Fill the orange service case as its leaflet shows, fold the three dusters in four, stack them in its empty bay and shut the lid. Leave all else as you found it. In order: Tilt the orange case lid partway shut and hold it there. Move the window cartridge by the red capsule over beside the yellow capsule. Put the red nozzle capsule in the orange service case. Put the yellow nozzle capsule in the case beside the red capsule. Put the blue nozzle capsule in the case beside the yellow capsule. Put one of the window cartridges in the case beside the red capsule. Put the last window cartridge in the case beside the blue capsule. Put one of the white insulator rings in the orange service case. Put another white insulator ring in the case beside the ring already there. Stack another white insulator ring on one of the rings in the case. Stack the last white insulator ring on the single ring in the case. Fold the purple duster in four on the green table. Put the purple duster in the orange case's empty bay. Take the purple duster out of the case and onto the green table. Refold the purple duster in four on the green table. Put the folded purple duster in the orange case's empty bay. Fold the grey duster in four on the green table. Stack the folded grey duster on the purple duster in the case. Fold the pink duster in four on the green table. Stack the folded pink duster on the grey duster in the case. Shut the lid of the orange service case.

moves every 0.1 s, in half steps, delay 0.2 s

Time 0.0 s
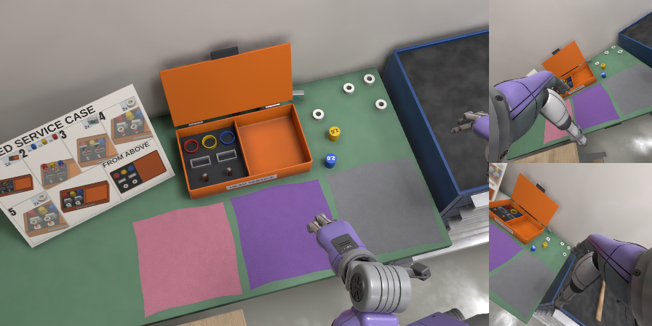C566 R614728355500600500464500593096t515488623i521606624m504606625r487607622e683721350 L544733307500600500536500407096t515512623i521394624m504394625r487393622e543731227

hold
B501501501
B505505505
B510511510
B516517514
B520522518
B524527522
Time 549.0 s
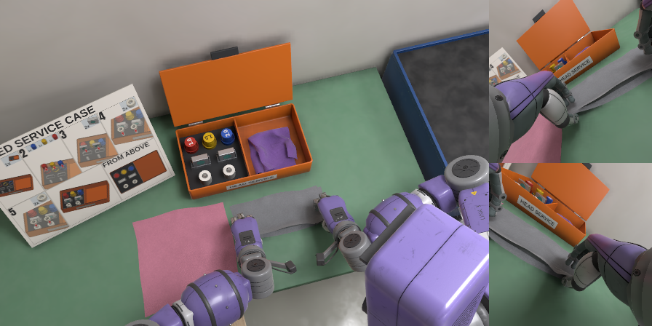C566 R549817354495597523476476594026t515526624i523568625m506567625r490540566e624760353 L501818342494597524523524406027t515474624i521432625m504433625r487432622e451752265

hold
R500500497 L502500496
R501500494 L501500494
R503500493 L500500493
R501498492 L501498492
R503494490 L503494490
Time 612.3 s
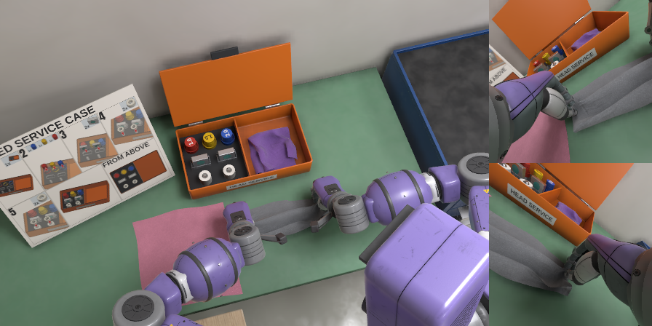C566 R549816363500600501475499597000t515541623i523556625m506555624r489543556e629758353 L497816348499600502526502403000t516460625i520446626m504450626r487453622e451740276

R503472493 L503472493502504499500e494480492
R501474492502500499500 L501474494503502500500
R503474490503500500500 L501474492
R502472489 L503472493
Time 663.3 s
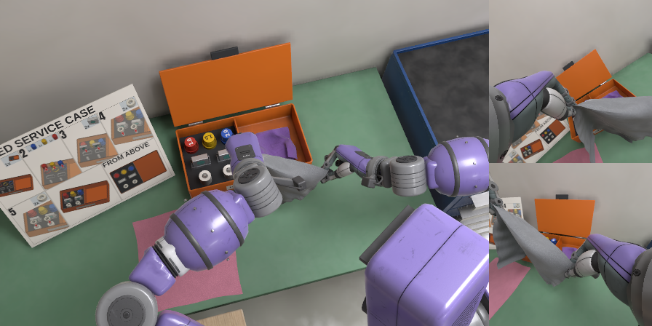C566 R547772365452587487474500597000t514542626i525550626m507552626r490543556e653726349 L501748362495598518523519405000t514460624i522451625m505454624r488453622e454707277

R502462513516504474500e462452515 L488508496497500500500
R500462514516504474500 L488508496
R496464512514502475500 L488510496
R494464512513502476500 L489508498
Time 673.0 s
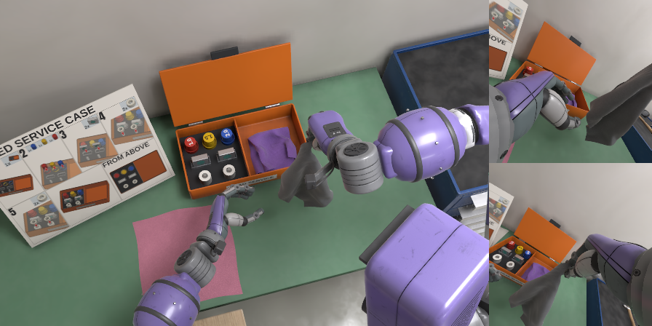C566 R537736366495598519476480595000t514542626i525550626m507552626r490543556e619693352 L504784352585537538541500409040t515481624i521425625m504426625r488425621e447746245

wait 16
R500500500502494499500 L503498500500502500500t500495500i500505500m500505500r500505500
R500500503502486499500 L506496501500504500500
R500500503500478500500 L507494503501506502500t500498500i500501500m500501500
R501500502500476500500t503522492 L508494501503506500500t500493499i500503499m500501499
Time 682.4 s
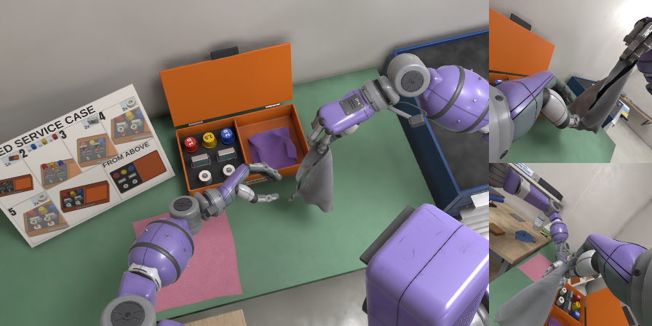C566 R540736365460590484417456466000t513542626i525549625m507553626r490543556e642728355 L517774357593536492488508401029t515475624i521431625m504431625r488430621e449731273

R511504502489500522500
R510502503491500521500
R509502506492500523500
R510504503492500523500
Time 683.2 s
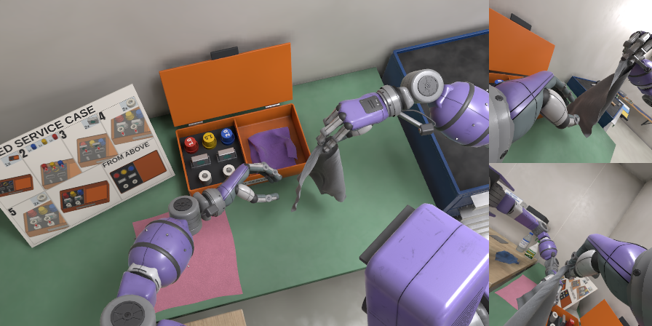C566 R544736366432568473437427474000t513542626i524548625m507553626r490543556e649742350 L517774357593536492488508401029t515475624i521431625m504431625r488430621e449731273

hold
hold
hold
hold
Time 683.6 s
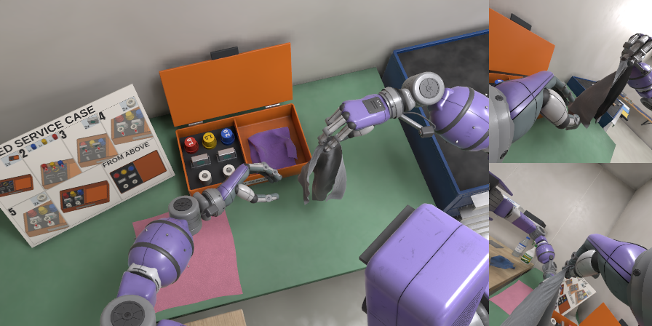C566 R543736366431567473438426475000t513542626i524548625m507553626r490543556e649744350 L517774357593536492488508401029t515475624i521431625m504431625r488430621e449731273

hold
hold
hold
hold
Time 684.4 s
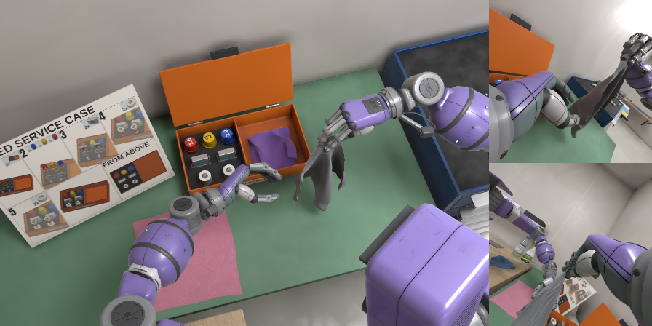C566 R543736366431567473438426475000t513542626i524548625m507553626r490543556e649744350 L517774357593536492488508401029t515475624i521431625m504431625r488430621e449731273

hold
hold
hold
hold
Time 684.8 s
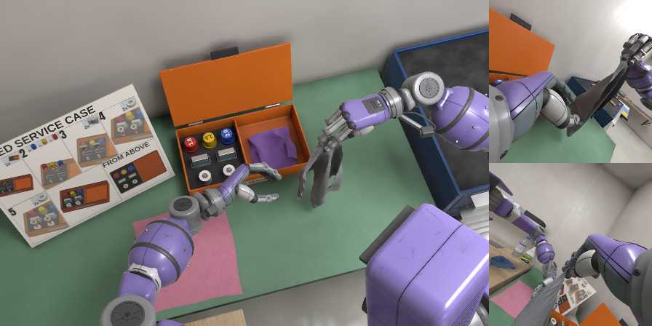C566 R543736366431567473438426475000t513542626i524548625m507553626r490543556e649744350 L517774357593536492488508401029t515475624i521431625m504431625r488430621e449731273

hold
hold
hold
hold
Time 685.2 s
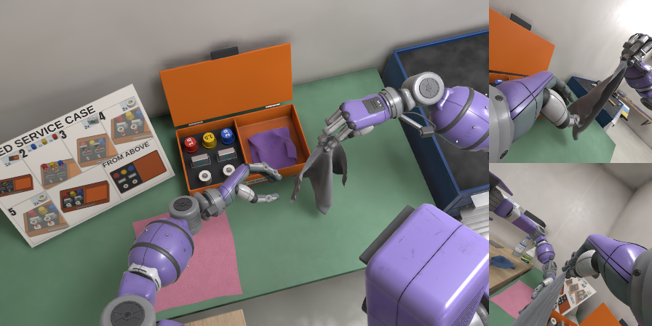C566 R543736366431567473438426475000t513542626i524548625m507553626r490543556e649744350 L517774357593536492488508401029t515475624i521431625m504431625r488430621e449731273

hold
hold
hold
hold
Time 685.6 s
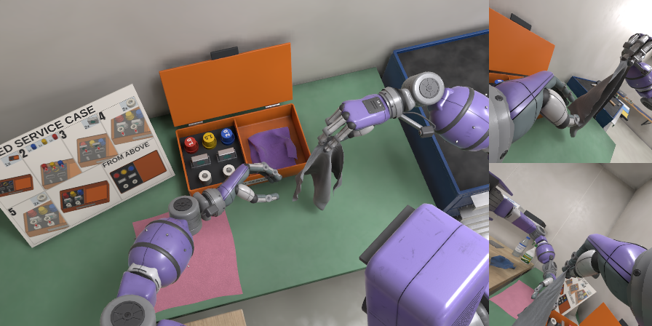C566 R543736366431567473438426475000t513542626i524548625m507553626r490543556e649744350 L517774357593536492488508401029t515475624i521431625m504431625r488430621e449731273

hold
hold
hold
hold
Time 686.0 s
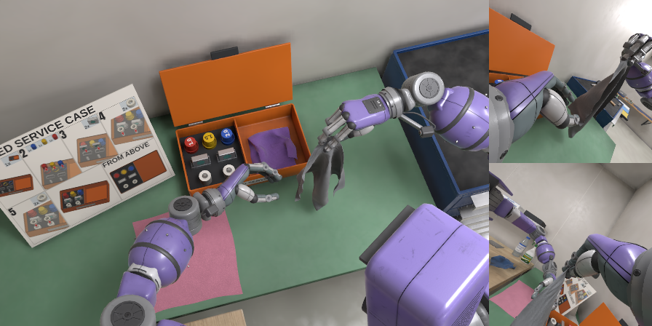C566 R543736366431567473438426475000t513542626i524548625m507553626r490543556e649744350 L517774357593536492488508401029t515475624i521431625m504431625r488430621e449731273

hold
hold
hold
hold
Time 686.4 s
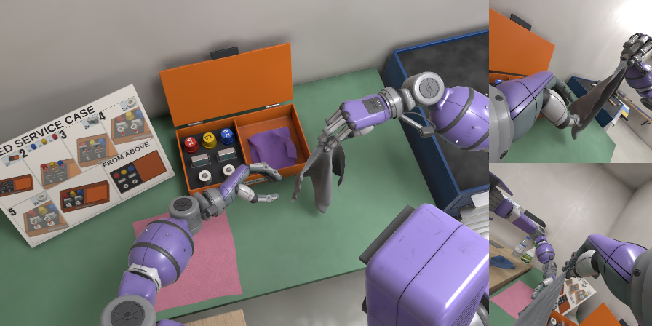C566 R543736366431567473438426475000t513542626i524548625m507553626r490543556e649744350 L517774357593536492488508401029t515475624i521431625m504431625r488430621e449731273

hold
hold
hold
hold
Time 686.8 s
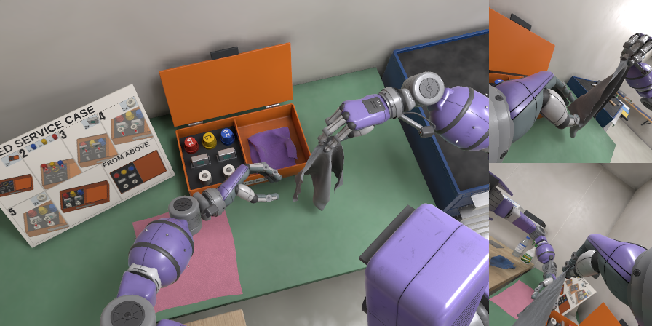C566 R543736366431567473438426475000t513542626i524548625m507553626r490543556e649744350 L517774357593536492488508401029t515475624i521431625m504431625r488430621e449731273

hold
hold
hold
hold
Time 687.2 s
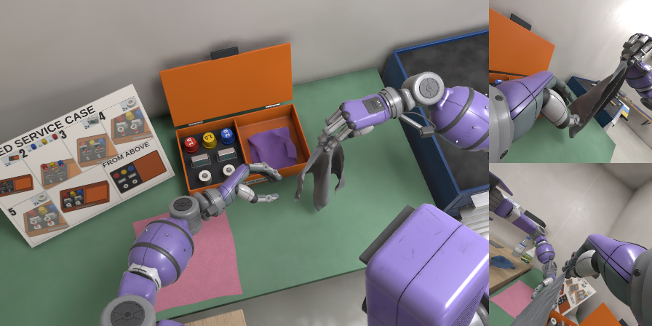C566 R543736366431567473438426475000t513542626i524548625m507553626r490543556e649744350 L517774357593536492488508401029t515475624i521431625m504431625r488430621e449731273

hold
hold
hold
hold
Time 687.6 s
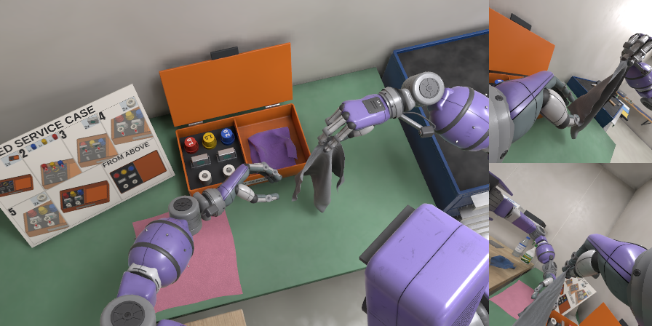C566 R543736366431567473438426475000t513542626i524548625m507553626r490543556e649744350 L517774357593536492488508401029t515475624i521431625m504431625r488430621e449731273

hold
hold
hold
hold
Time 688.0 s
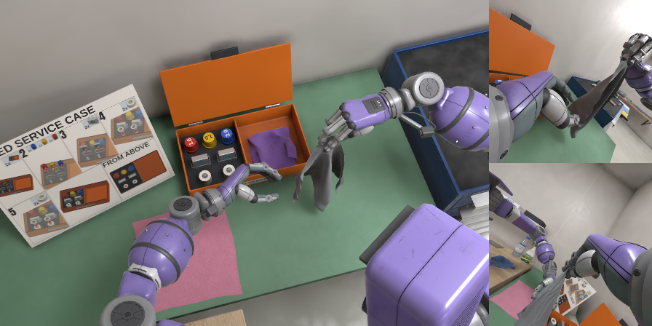C566 R543736366431567473438426475000t513542626i524548625m507553626r490543556e649744350 L517774357593536492488508401029t515475624i521431625m504431625r488430621e449731273

hold
hold
hold
hold
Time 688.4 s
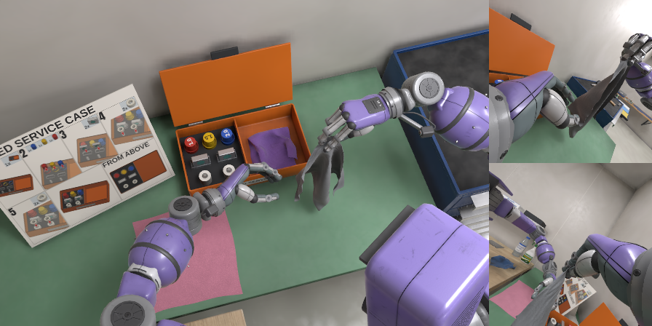C566 R543736366431567473438426475000t513542626i524548625m507553626r490543556e649744350 L517774357593536492488508401029t515475624i521431625m504431625r488430621e449731273

hold
hold
hold
hold
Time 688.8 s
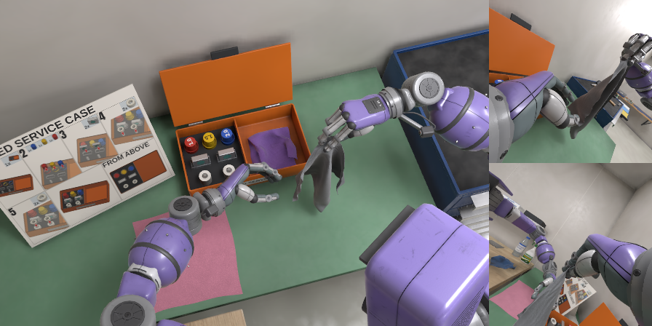C566 R543736366431567473438426475000t513542626i524548625m507553626r490543556e649744350 L517774357593536492488508401029t515475624i521431625m504431625r488430621e449731273

hold
hold
hold
hold
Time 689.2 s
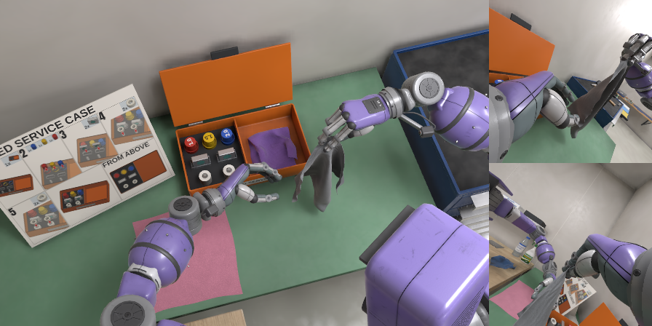C566 R543736366431567473438426475000t513542626i524548625m507553626r490543556e649744350 L517774357593536492488508401029t515475624i521431625m504431625r488430621e449731273

hold
hold
hold
hold
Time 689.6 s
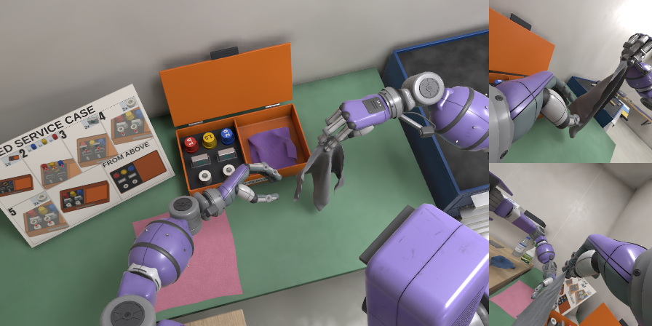C566 R543736366431567473438426475000t513542626i524548625m507553626r490543556e649744350 L517774357593536492488508401029t515475624i521431625m504431625r488430621e449731273

R500500500500506500500 L485500493500498500500
R498500501500514500500e515506490 L470500489501494502500
R498500501500520500500 L471500486503490500500
R497498502500524500500 L479500488503488500500
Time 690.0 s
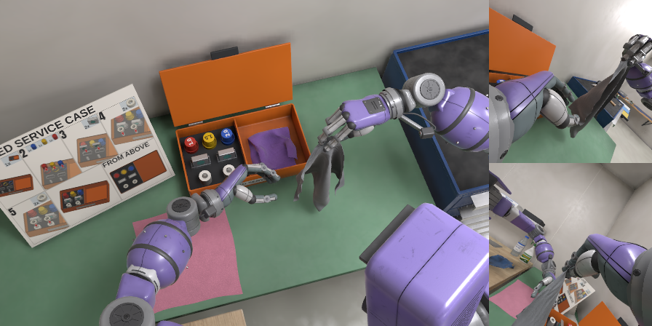C566 R543736366430567477436426479000t513542626i524548625m507553626r490543556e650744349 L513774356593536495491508401029t515475624i521431625m504431625r488430621e448730271

R498500504500526500500 L487502489503486500500
R498500504500528500500 L491502491503486500500
R495500503500530500500 L494502492503484500500
R495500503500532500500 L497500492503484500500
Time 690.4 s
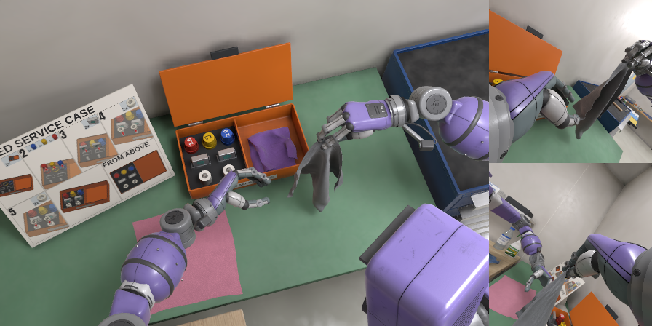C566 R542736367427567491433426492000t513542626i525549625m507553626r490543556e656743346 L510774354593536505501510401029t515475624i521431625m504431625r488430621e447732264

R496500505500536500500 L500502490503482500500
R496500505500536500500 L504502492503482500500
R496498505502530499500e519446492 L505502494503486500500
R497498502501522502500 L504500495503490500500
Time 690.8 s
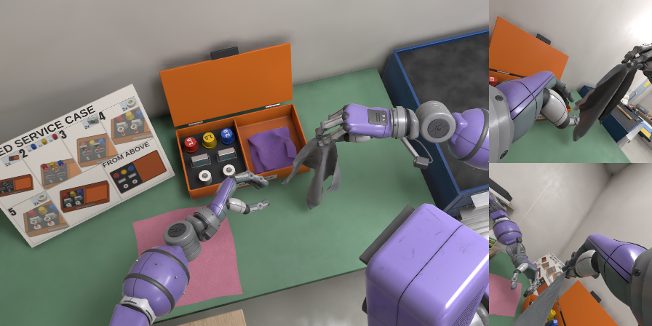C566 R541736369427568508433426507000t513542626i525549625m507552626r490543556e662735343 L510775353592537516513512402029t515475624i521431625m504431625r488430621e446735257

R499502498500514500500 L503500498503490500500
R499500498500514500500e503488498 L503500498502490499500
R496500501499520498500e497510502 L505502497502490499500
R492498503500528500500 L509500496504486499500
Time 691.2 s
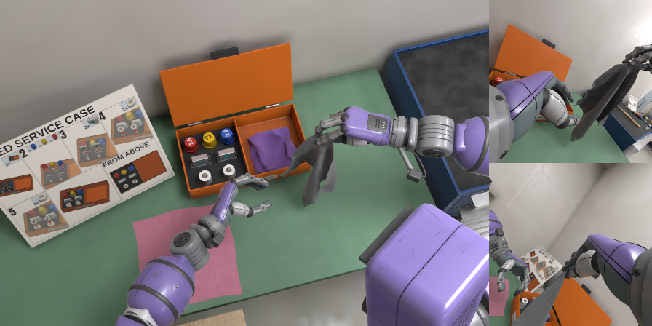C566 R541737369429568517434426515000t513542626i525549625m507552626r490543556e664729342 L511775353590537524520514403029t515475624i521431625m504431625r488430621e446738253

R493500507500536500500 L511502495504482499500
R494498509501540502500 L514504492503482500500
R493496507501538502500 L517502493504482502500
R493496507501536502500 L518500497504482499500
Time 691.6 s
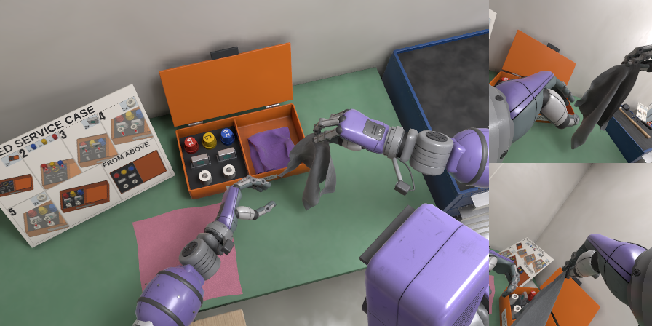C566 R540736371435568533439427530000t513542626i525549625m507552626r490543556e660737344 L513775352587536534531516406029t515475624i521431625m504431625r488430621e447748247

R493498505500534500500 L513502498504482499500
R493500505502532499500e452512526 L513502498503484500500e533570477
R493500505502530499500e451508527 L515500497503484500500e535566480
R495500503500526500500 L515500497504486499500
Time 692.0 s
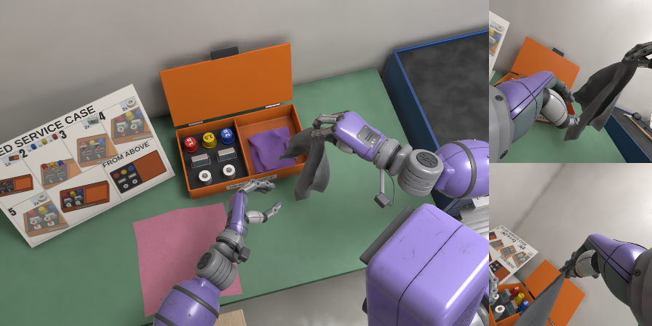C566 R539736373446567550450426545000t514542626i525549625m507552626r490543556e651742349 L517775351581536547543519412029t515475624i521431625m504431625r488430621e454763241

R494500502500524500500 L516502498504488499500
R494500502502520499500 L517502500503490500500
R495500503502516499500 L513500501500492500500
hold
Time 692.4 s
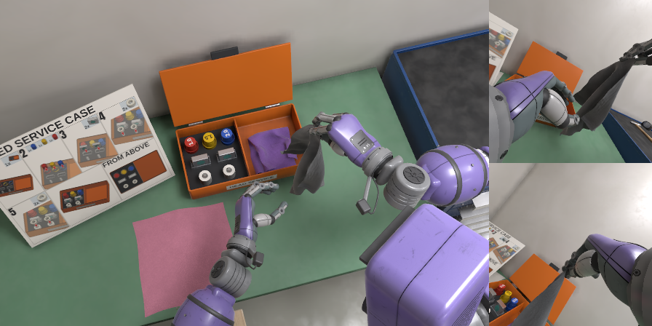C566 R538736374454567558458426552000t514542626i525549625m507552626r490543556e641744353 L520776351576535554550521416029t515475624i521431625m504431625r488430621e460774239

hold
hold
hold
hold
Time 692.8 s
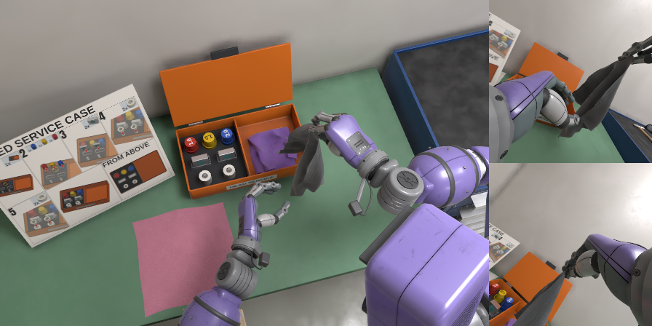C566 R538736374456567560460426553000t514542626i525549625m507552626r490543556e639744354 L520775351576535555551520417029t515475624i521431625m504431625r488430621e461775239

hold
hold
hold
hold
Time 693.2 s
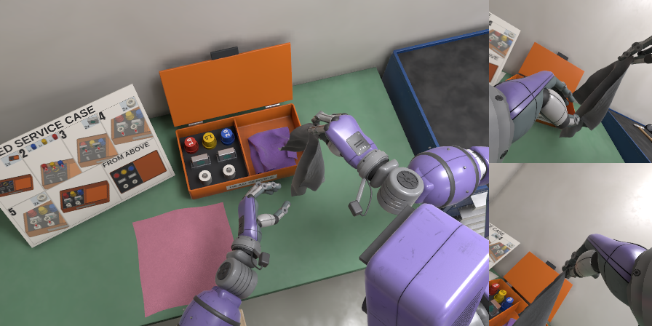C566 R538736374456567560459426553000t514542626i525549625m507552626r490543556e639744354 L520776351576535555551520417029t515475624i521431625m504431625r488430621e461775239

hold
hold
hold
hold
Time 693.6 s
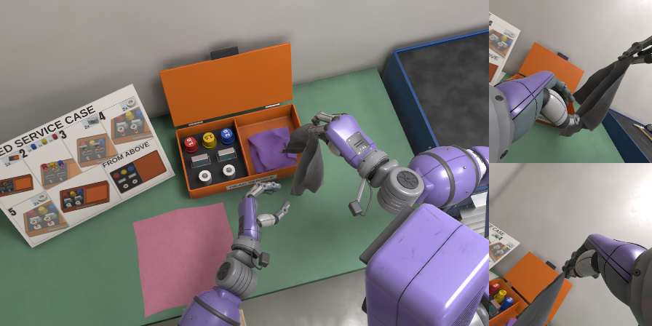C566 R538736374456567560459426553000t514542626i525549625m507552626r490543556e639744354 L520775351576535555551520417029t515475624i521431625m504431625r488430621e461775239

hold
hold
hold
hold
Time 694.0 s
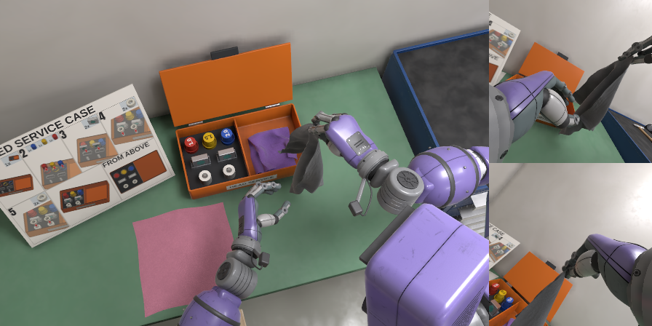C566 R538736374456567560459426553000t514542626i525549625m507552626r490543556e639744354 L520775351576535555551520417029t515475624i521431625m504431625r488430621e461775239

hold
hold
hold
hold
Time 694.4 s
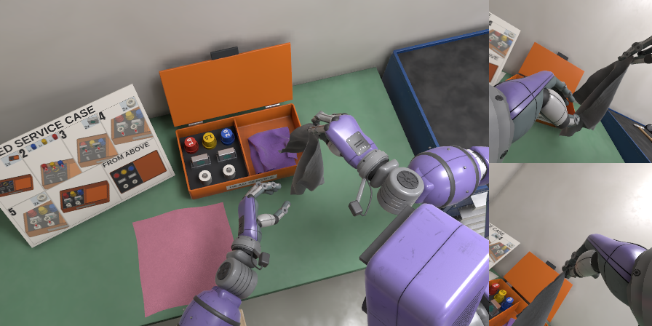C566 R538736374456567560459426553000t514542626i525549625m507552626r490543556e639744354 L520775351576535555551520417029t515475624i521431625m504431625r488430621e461775239

hold
hold
hold
hold
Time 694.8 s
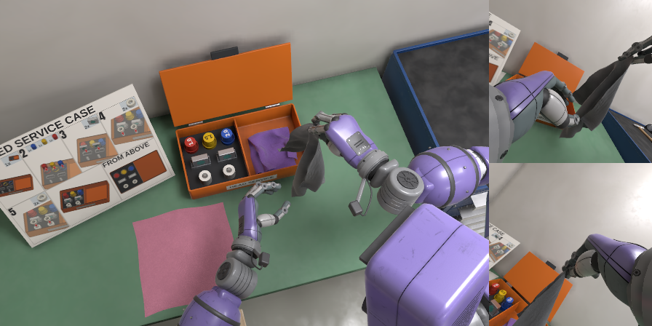C566 R538736374456567560459426553000t514542626i525549625m507552626r490543556e639744354 L520775351576535555551520417029t515475624i521431625m504431625r488430621e461775239

hold
hold
hold
hold
hold
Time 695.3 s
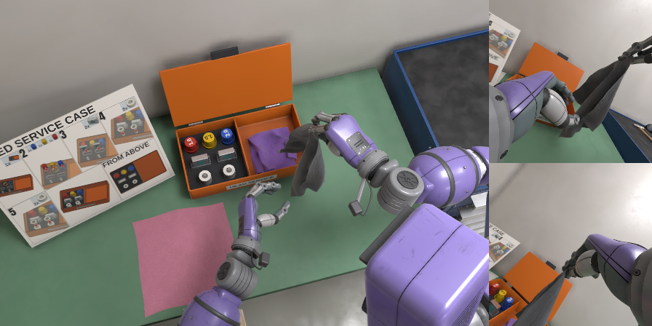C566 R538736374456567560459426553000t514542626i525549625m507552626r490543556e639744354 L520775351576535555551520417029t515475624i521431625m504431625r488430621e461775239

hold
hold
hold
hold
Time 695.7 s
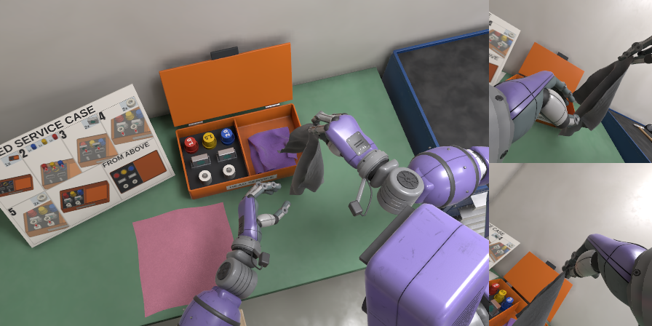C566 R538736374456567560459426553000t514542626i525549625m507552626r490543556e639744354 L520775351576535555551520417029t515475624i521431625m504431625r488430621e461775239

hold
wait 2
L503500500
L509502509
L514506517
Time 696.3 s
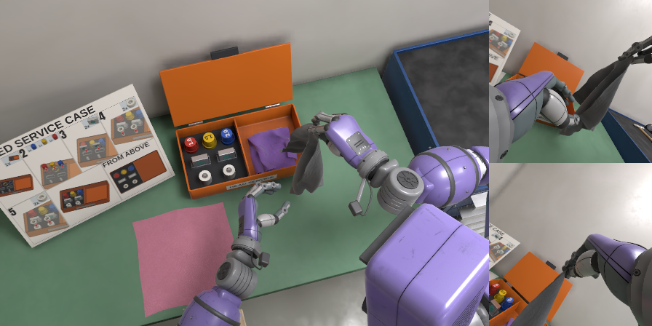C566 R538736374456567560459426553000t514542626i525549625m507552626r490543556e639744354 L520776351576535555551520417029t515475624i521431625m504431625r488430621e461775239

R500500500 L517508520
L517506520
L518506519
L520506518
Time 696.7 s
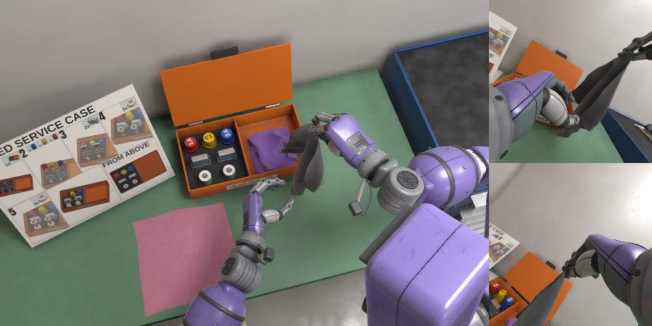C566 R538736374456567560459426553000t514542626i525549625m507552626r490543556e639744354 L523777355576535555551520417029t515475624i521431625m504431625r488430621e464779244

L522508517
L523510515
L522510511
L522510507
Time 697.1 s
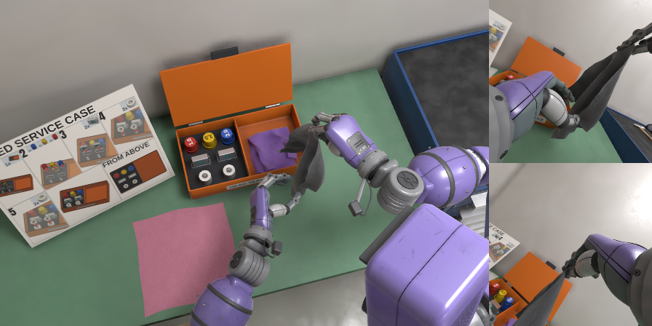C566 R538736374456567560459426553000t514542626i525549625m507552626r490543556e639744354 L529779359576535555551520417029t515475624i521431625m504431625r488430621e468783248

L525510504
L524510503
L516508501
hold
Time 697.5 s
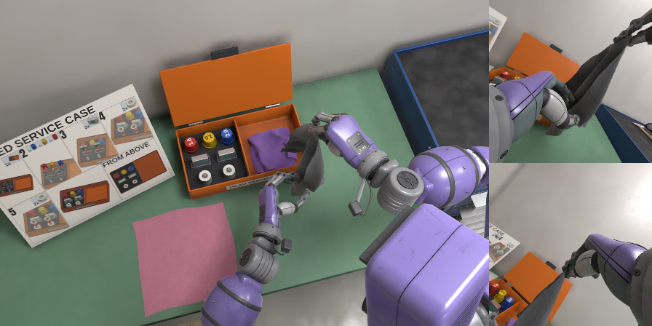C566 R538736374456567560459426553000t514542626i525549625m507552626r490543556e639744354 L533781360576535555551520417029t515475624i521431625m504431625r488430621e472787250

L500500500
hold
hold
hold
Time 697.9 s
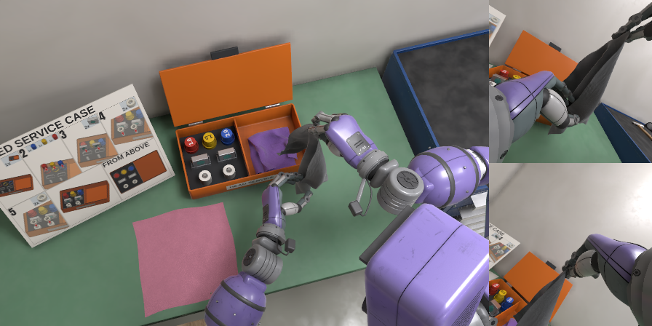C566 R538736374456567560459426553000t514542626i525549625m507552626r490543556e639744354 L534781360576535555551520417029t515475624i521431625m504431625r488430621e473788250

Lt500499500i500501500m500501500r500501500
Lt500496500i500504500m500505500r500504500
hold
Li500505500m500505500r500504500
